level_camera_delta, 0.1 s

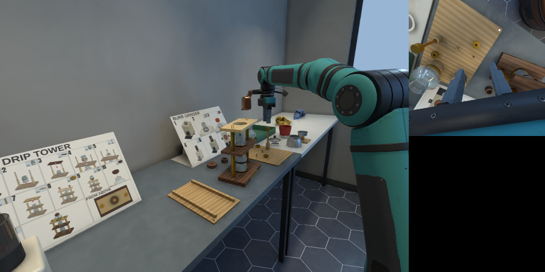R 313 220 960, 0 100 0, 0 0 -100, 42. Camera 443, -2 29 96, 100 6 0

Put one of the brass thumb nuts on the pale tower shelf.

R501577500501501500500
